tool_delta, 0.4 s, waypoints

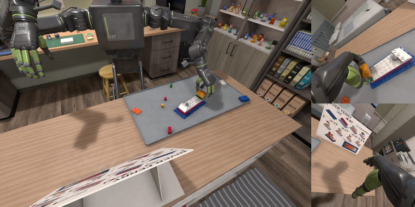R -396 275 463, 0 100 0, 17 0 -99, 96, tips 15 -12 123, 21 106 124, 4 106 125, -13 107 122, -28 104 102. L 263 512 594, 0 100 0, -61 0 79, 42, tips 15 -19 124, 23 -76 125, 6 -76 125, -10 -43 56, -22 -42 51. Base. Camera 1390, 1 71 70, 100 -1 0

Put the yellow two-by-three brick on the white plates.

R500500500500500500500 L524507515500500496485t503468491i499516497m499516495r500500500l501501501 B500500500
